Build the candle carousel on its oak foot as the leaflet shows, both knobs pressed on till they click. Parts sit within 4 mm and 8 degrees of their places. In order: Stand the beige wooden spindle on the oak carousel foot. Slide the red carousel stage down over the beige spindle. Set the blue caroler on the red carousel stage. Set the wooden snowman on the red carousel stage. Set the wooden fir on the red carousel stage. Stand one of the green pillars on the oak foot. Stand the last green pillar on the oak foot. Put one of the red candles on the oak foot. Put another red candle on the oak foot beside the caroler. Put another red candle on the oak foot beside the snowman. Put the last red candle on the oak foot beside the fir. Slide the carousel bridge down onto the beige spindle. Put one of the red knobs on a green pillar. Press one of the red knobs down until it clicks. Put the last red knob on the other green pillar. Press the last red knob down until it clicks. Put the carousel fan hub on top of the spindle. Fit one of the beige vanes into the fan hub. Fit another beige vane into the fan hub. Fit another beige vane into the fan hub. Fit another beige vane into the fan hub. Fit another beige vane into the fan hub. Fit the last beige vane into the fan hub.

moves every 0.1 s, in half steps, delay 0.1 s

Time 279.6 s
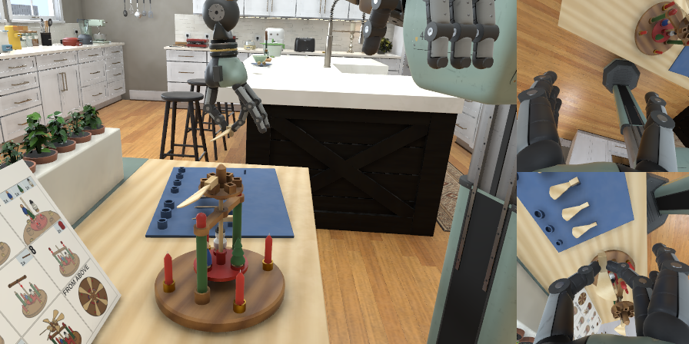C520 R485553473509600498598491480005t500488644i523578645m500511646r477581644e507460542 L538505358501600499473501596126t500576645i523426647m500426647r477426647e609426333

R512476386498452499500e486466383
R513476387498452499500e491478383
R512476389498452499500e500484382
R512480389498452499500e510486379
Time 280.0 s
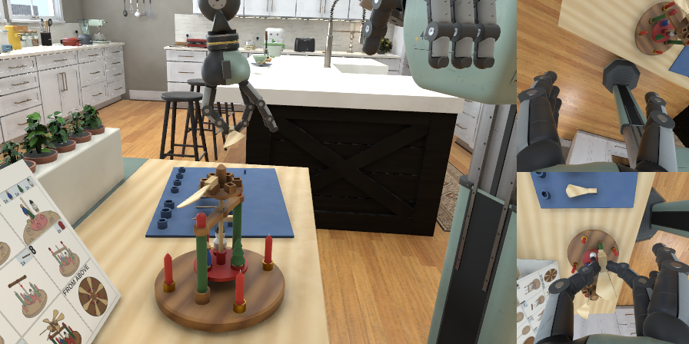C520 R487548448510599501598489517005t500488644i523578645m500511646r477581644e504452516 L538505358501600499473501596126t500576645i523426647m500426647r477426647e609426333

R512482386497452500500
R512488389499454502500
R512506396500456500500
R510526414498462499500
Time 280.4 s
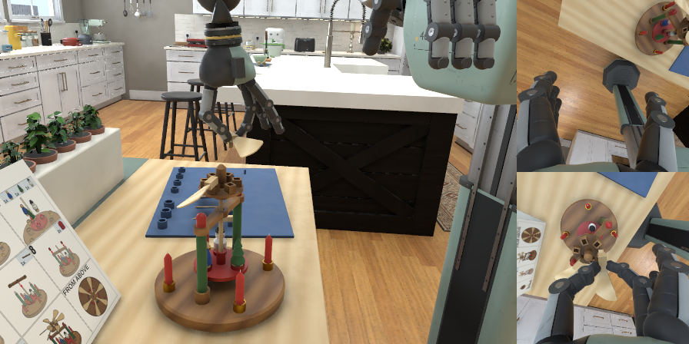C520 R489545423510599505586489551005t500488644i523578645m500511646r477581644e508449489 L538505358501600499473501596126t500576645i523426647m500426647r477426647e609426333

R506540446497478500500
R503542477499492502500
R502530497
R500512503
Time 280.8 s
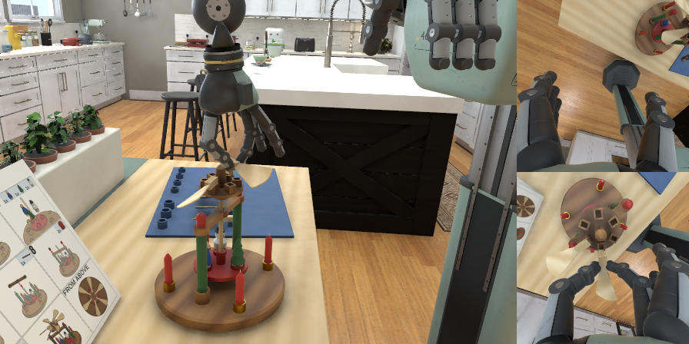C520 R490553412510599507577488562005t500488644i523578645m500511646r477581644e512455473 L538505358501600500473501596126t500576645i523426647m500426647r477426647e609426333

hold
R503498502
hold
hold
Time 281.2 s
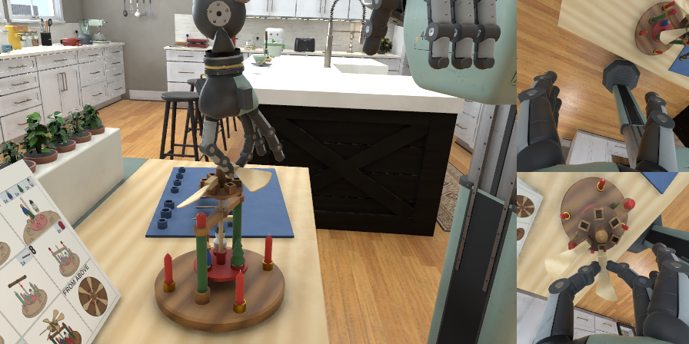C520 R490554412509599506578489562005t500488644i523578645m500511646r477581644e511456473 L539505358501600500473501596126t500576645i523426647m500426647r477426647e609426333

hold
hold
R502498507
R502498507
hold
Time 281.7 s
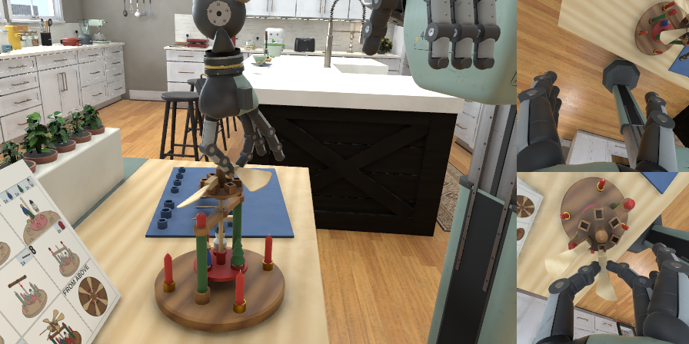C520 R490554412509599506578489562005t500488644i523578645m500511646r477581644e511456473 L538505358501600500473501596126t500576645i523426647m500426647r477426647e609426333

R502500504
hold
hold
R504504505500500497500
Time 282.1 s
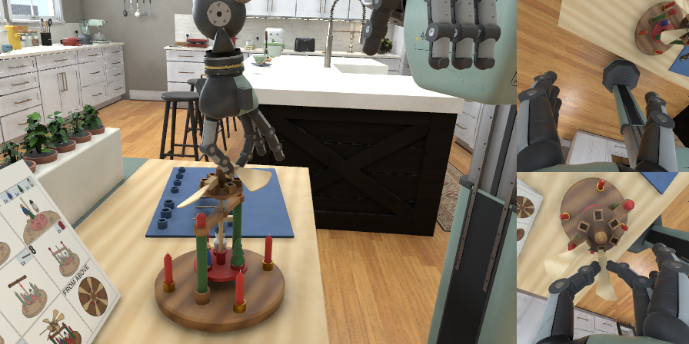C520 R490554412509599506578489562005t500488644i523578645m500511646r477581644e511456474 L539505358501600500473501596126t500576645i523426647m500426647r477426647e609426333

R505508504
R503508502501500498500
R503504502
R502502504
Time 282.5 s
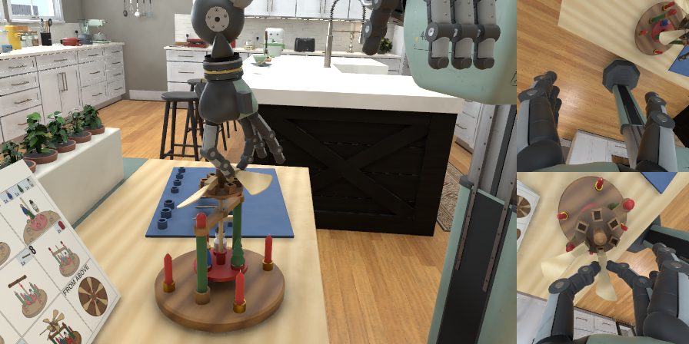C520 R491556413511599507577487562005t500488644i523578645m500511646r477581644e511457473 L538505358501600500473501596126t500576645i523426647m500426647r477426647e609426333

R502500504
hold
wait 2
R503504502
R503508502500498500500
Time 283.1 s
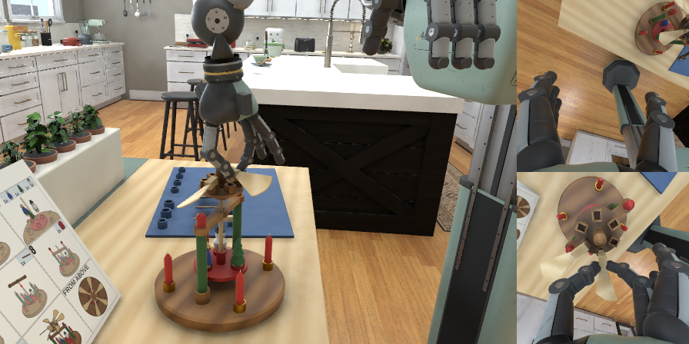C520 R491557413511599507577487562005t500488644i523578645m500511646r477581644e511458473 L538505358501600500473501596126t500576645i523426647m500426647r477426647e609426333

R502510504
R502510504
R502506504
R500502503
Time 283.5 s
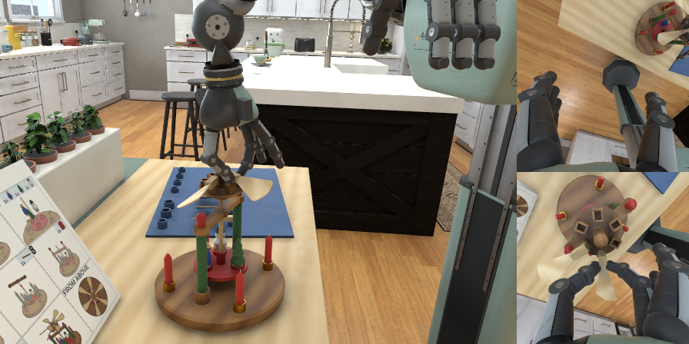C520 R491559413511599507577487563005t500488644i523578645m500511646r477581644e511459473 L538505358501600500473501596126t500576645i523426647m500426647r477426647e609426333

hold
hold
hold
R502502504
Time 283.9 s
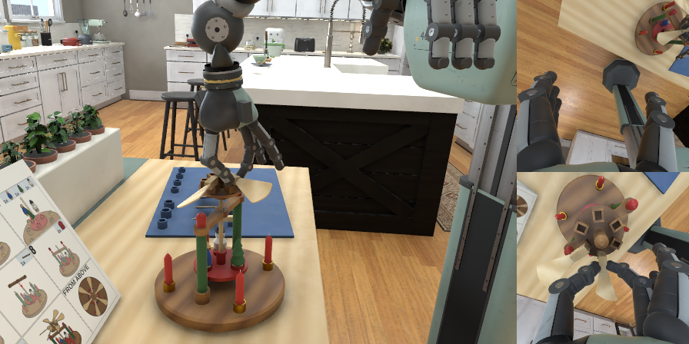C520 R491559413511599507577487563005t500488644i523578645m500511646r477581644e511460472 L538505358501600500473501596126t500576645i523426647m500426647r477426647e609426333

R502506504502502501500
R502508504
R502506501t500520490m500466479
R502504501t500507497m500487495
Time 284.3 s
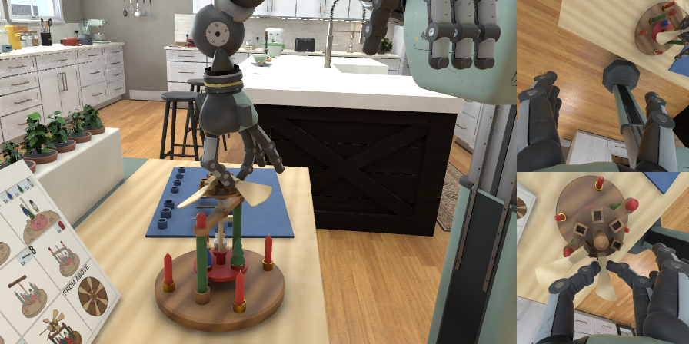C520 R491561413511599508577487562005t500488644i523578645m500511646r477581644e511460472 L538505358501600500473501596126t500576645i523426647m500426647r477426647e609426333

Rt500499500m500500501
Rm500501500
R502500504t500499500
Rm500500499
Rt500497500m500501499
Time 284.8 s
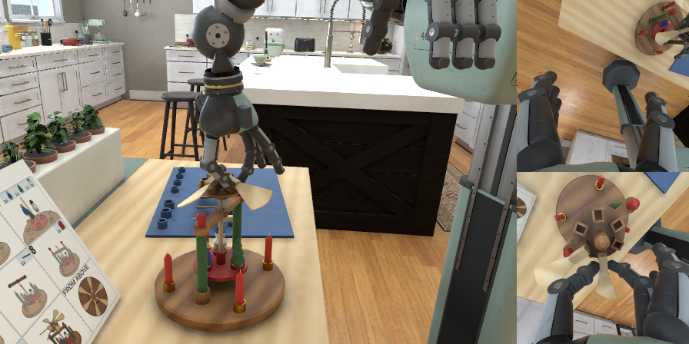C520 R491561413511599508577487562010t500486644i523578645m500514647r477581644e511461472 L539505358501600500473501596126t500576645i523426647m500426647r477426647e609426333

Rt500496500m500503499
hold
Ri500506497r500505497
Ri500515492r500512493
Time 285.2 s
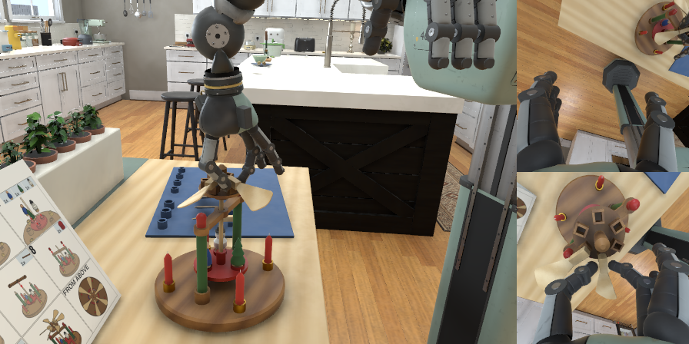C520 R491561413511599508577487562015t500483644i523578645m500516646r477581644e511461472 L538505358501600500473501596126t500576645i523426647m500426647r477426647e609426333

Rt500499501i500517490m500501501r500516489
Ri500515490r500514490
Rt500499501i500511492r500509493
Rt500499500i500508494
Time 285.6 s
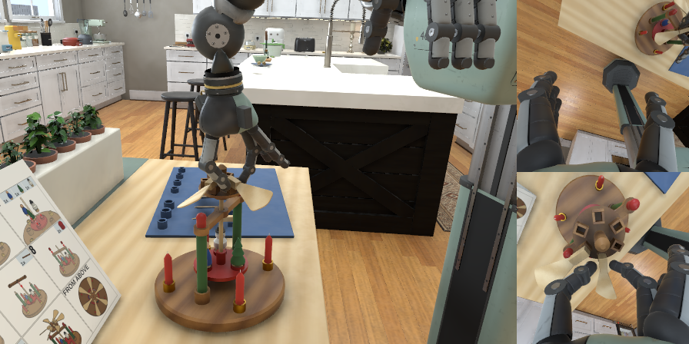C520 R491561413511599508577487562018t500482645i523596635m500517647r477596635e511461472 L538505358501600500473501596126t500576645i523426647m500426647r477426647e609426333

R502496504t500498500m500501500
R502480504t500496500i500502498m500503500r500503497
R502460504t500497500
R499438514499498502500
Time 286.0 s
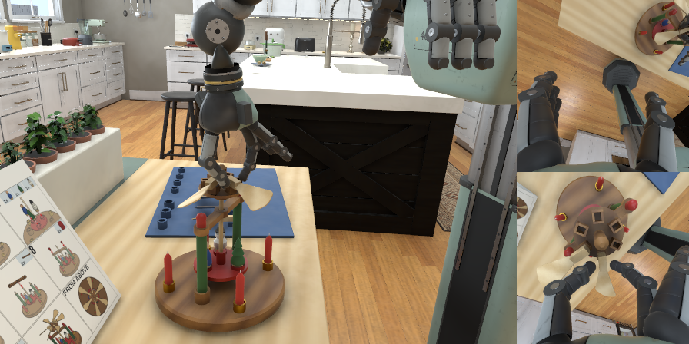C520 R490559413511599508577487562022t500479645i523602630m500519647r477601630e511460472 L538505358501600500473501596126t500576645i523426647m500426647r477426647e609426333

R499424532500494500500i500502498
R496442565500484500500i500503497
R491474597499472502500
R488508611499464502500
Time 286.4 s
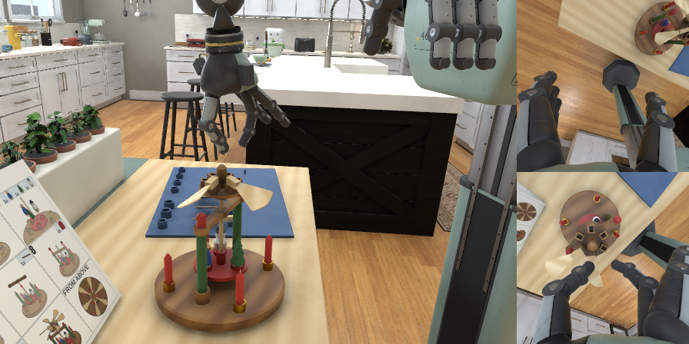C520 R490547419509599508574488566024t500478645i523600631m500520647r477602629e511450480 L539505357501600500473501596126t500576645i523426647m500426647r477426647e609426333

R488530611499464502500
R490540606497464500500
R491542604497464500500
R491542604499464502500
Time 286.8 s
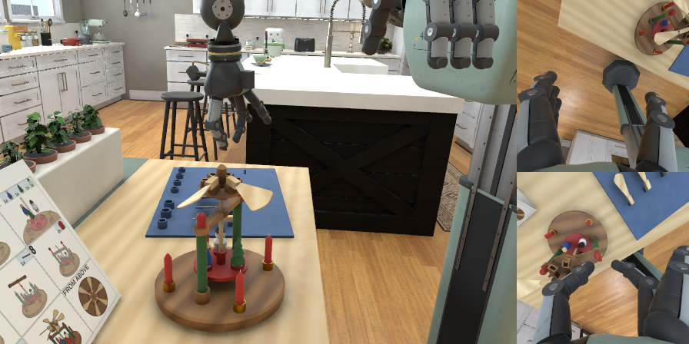C520 R487553446506599508550490586024t500478645i523600631m500520647r477602629e507447501 L538505358501600500473501596126t500576645i523426647m500426647r477426647e609426333

R491544604499464502500e488530589
R491550601496464502500e484554596
R492560600497464500500e487566593
R492574587499464502500e490572576
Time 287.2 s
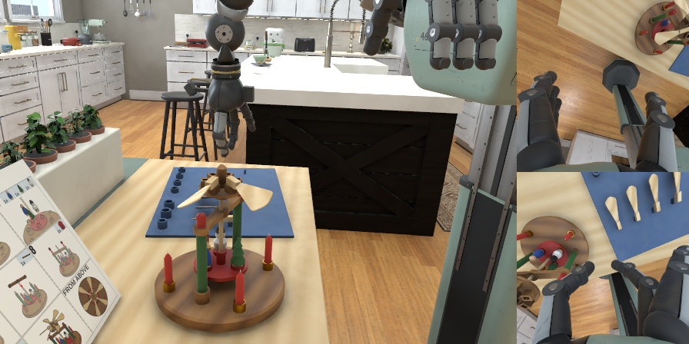C520 R484564468503600507525492597024t500478645i523600631m500520647r477602629e504453520 L539505358501600500473501596126t500576645i523426647m500426647r477426647e609426333

R494588571499466502500e492578560
R497596550499468502500e494574538
R499602537499470502500e493584525
R501602526499482502500e496594522
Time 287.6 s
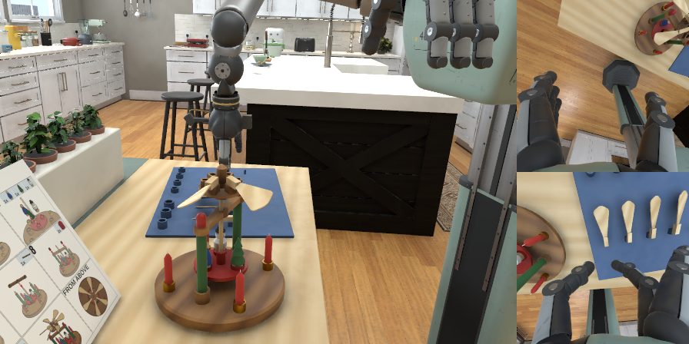C520 R482584482500600507499493600024t500478645i523600631m500520647r477602629e502469534 L538505358501600499473501596126t500576645i523426647m500426647r477426647e609426333

R501592516e496580505
R501574508
R502552501
R503530500
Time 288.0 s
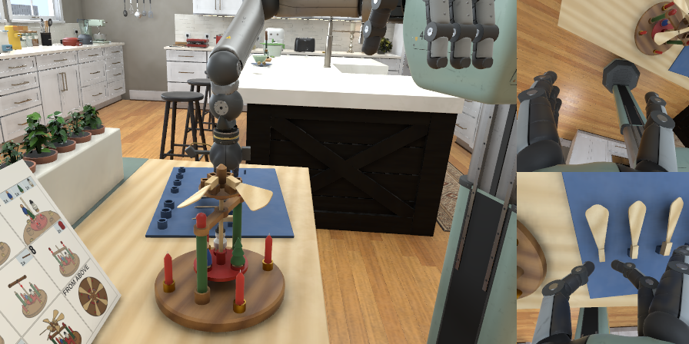C520 R482603485500600506494494600024t500478645i523600631m500520647r477602629e502486536 L538505358501600499473501596126t500576645i523426647m500426647r477426647e609426333

R502512501
hold
hold
hold
hold
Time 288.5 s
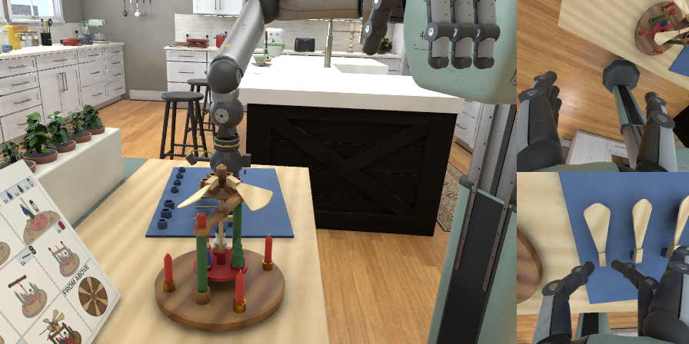C520 R482606485500600506494494600024t500478645i523600631m500520647r477602629e501488535 L538505358501600499473501596126t500576645i523426647m500426647r477426647e609426333

R503498500
R502498497
hold
hold
hold
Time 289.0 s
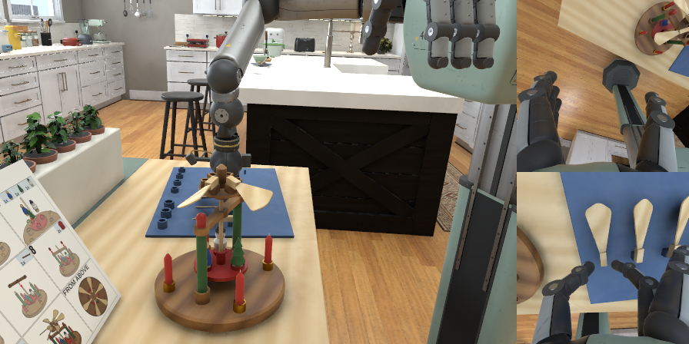C520 R482606484500600506494494600024t500478645i523600631m500520647r477602629e501488535 L538505358501600499473501596126t500576645i523426647m500426647r477426647e609426333

R500514503
R499526502
R500530503
R502526501
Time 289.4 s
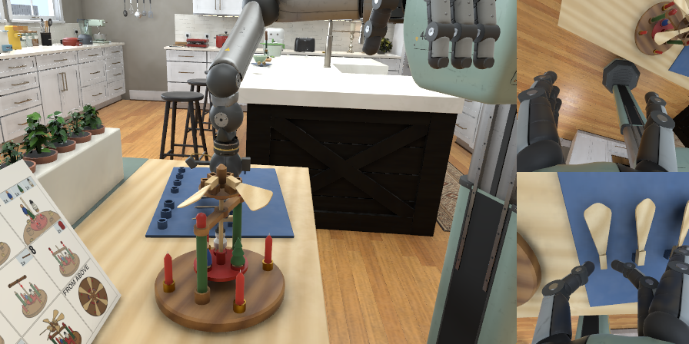C520 R482609484500600506494494600024t500478645i523600631m500520647r477602629e501490534 L538505358501600499473501596126t500576645i523426647m500426647r477426647e609426333

R502514501
hold
hold
Rt500502500i500502498m500498500
Rt500504499m500494498r500499501
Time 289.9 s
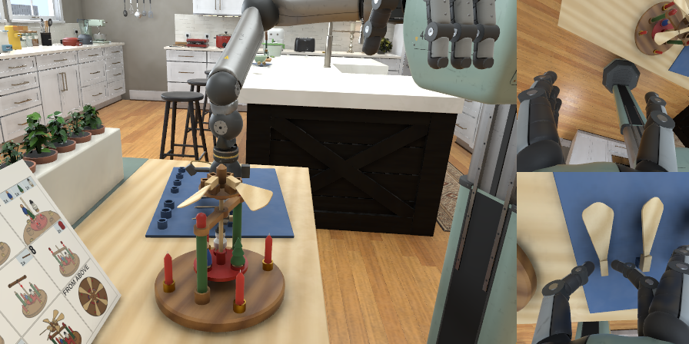C520 R482612484500600506494494600024t500478645i523600631m500520647r477602629e501493533 L538505358501600499473501596126t500576645i523426647m500426647r477426647e609426333

Rt500502500m500498500r500501500
R502500501i500504496
Ri500504496
hold
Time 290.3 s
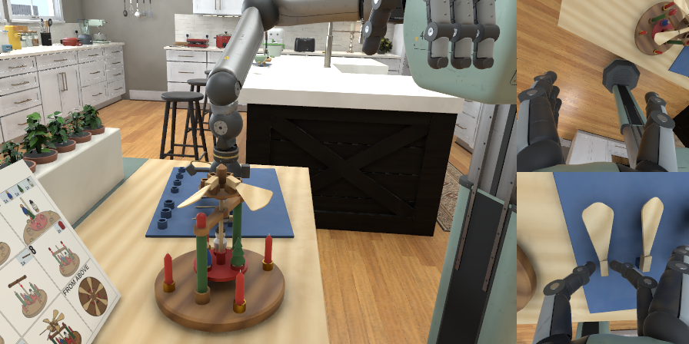C520 R482612485500600506494494600020t500480645i523600632m500518647r477603629e501493533 L538505358501600500473501596126t500576645i523426647m500426647r477426647e609426333

hold
R500500503
R499502504t500502500i500503497m500498500r500501499
R501502506t500505500m500495500
Rt500505500m500494500
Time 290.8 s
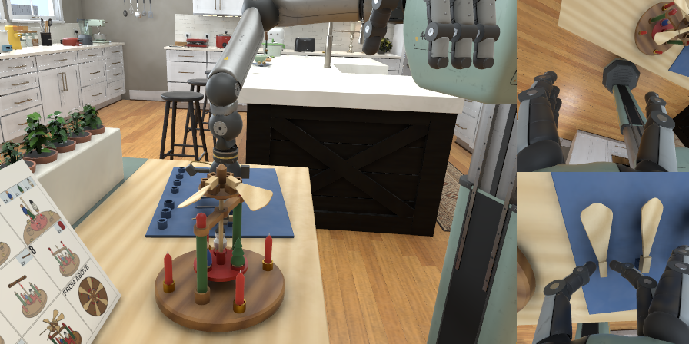C520 R482613485500600506494494600019t500481645i523600632m500517647r477601630e501493533 L538505358501600499473501596126t500576645i523426647m500426647r477426647e609426333

Rt500505500i500503497m500494500
Rt500505500m500494500
Rt500501500m500494500
Rt500506497i500503497m500490495r500501499
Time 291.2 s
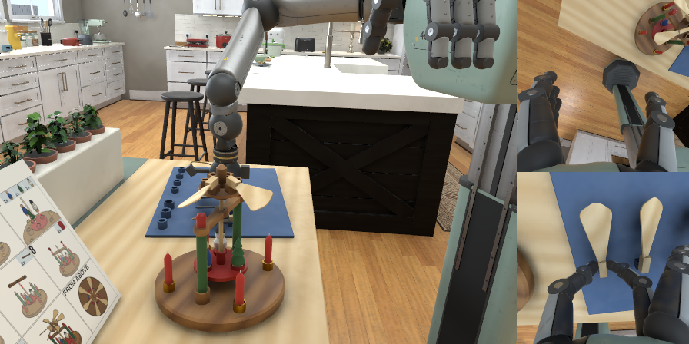C520 R482613485500600506494494600009t500485645i523599632m500512648r477601631e501493533 L538505358501600499473501596126t500576645i523426647m500426647r477426647e609426333

Rt500517491i500501500m500474485r500498501
Rt500528484i500498502m500461472r500495504
Rt500529482i500495504m500460470r500494505
Rt500529483i500494505m500460470r500495504
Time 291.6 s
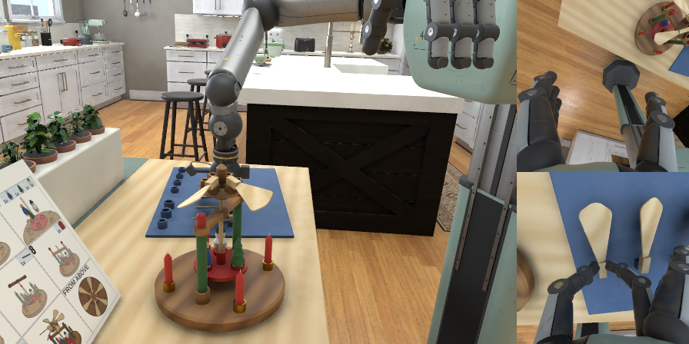C520 R482613485500600506494494600005t500487644i523598633m500510646r477595635e501493533 L538505358501600499473501596126t500576645i523426647m500426647r477426647e609426333

Rt500528484i500493505r500496503
Rm500459470
Ri500496503r500497502
hold
